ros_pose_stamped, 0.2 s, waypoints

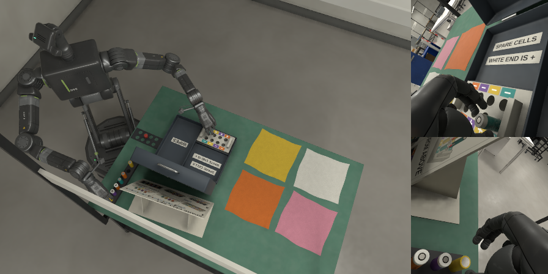R 626 -14 912, 0 0 -100, 90 44 0, 38, tips 15 20 124, 24 73 125, 6 74 125, -10 41 66, -22 39 59. L 407 602 875, 9 20 -98, -98 -14 -11, 31, tips 15 -24 125, 24 -70 126, 6 -69 125, -10 -40 66, -21 -39 60. Base. Camera 1252 339 2564, -43 12 -90, 30 95 -1
right_pose: {position: {x: 0.6263, y: -0.0144, z: 0.9118}, orientation: {x: 0.531, y: 0.847, z: -0.001, w: 0.000}}
right_gripper: {position: 0.0383}
right_thumb: {thumb_x: 0.0149, thumb_y: 0.0201, thumb_z: 0.1243}
right_index: {index_x: 0.0238, index_y: 0.0733, index_z: 0.1253}
right_middle: {middle_x: 0.0061, middle_y: 0.0736, middle_z: 0.1250}
right_ring: {ring_x: -0.0099, ring_y: 0.0406, ring_z: 0.0662}
right_little: {little_x: -0.0215, little_y: 0.0393, little_z: 0.0595}
left_pose: {position: {x: 0.4067, y: 0.6023, z: 0.8752}, orientation: {x: -0.753, y: 0.649, z: 0.033, w: 0.104}}
left_gripper: {position: 0.0307}
left_thumb: {thumb_x: 0.0149, thumb_y: -0.0238, thumb_z: 0.1247}
left_index: {index_x: 0.0236, index_y: -0.0696, index_z: 0.1259}
left_middle: {middle_x: 0.0058, middle_y: -0.0693, middle_z: 0.1255}
left_ring: {ring_x: -0.0098, ring_y: -0.0403, ring_z: 0.0662}
left_little: {little_x: -0.0215, little_y: -0.0392, little_z: 0.0596}
base: {forward: 0.0000, left: 0.0000, turn_left: 0.000}

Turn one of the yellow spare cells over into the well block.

right_pose: {position: {x: 0.6261, y: -0.0140, z: 0.9007}, orientation: {x: 0.531, y: 0.847, z: -0.001, w: 0.001}}
right_gripper: {position: 0.0388}
right_thumb: {thumb_x: 0.0150, thumb_y: 0.0197, thumb_z: 0.1244}
right_index: {index_x: 0.0238, index_y: 0.0732, index_z: 0.1251}
right_middle: {middle_x: 0.0061, middle_y: 0.0739, middle_z: 0.1251}
right_ring: {ring_x: -0.0099, ring_y: 0.0407, ring_z: 0.0660}
right_little: {little_x: -0.0213, little_y: 0.0390, little_z: 0.0603}
left_gripper: {position: 0.0309}
left_thumb: {thumb_x: 0.0150, thumb_y: -0.0237, thumb_z: 0.1247}
left_index: {index_x: 0.0234, index_y: -0.0702, index_z: 0.1258}
left_middle: {middle_x: 0.0057, middle_y: -0.0694, middle_z: 0.1254}
left_ring: {ring_x: -0.0099, ring_y: -0.0404, ring_z: 0.0655}
left_little: {little_x: -0.0213, little_y: -0.0392, little_z: 0.0597}
base: {forward: 0.0000, left: 0.0001, turn_left: 0.000}
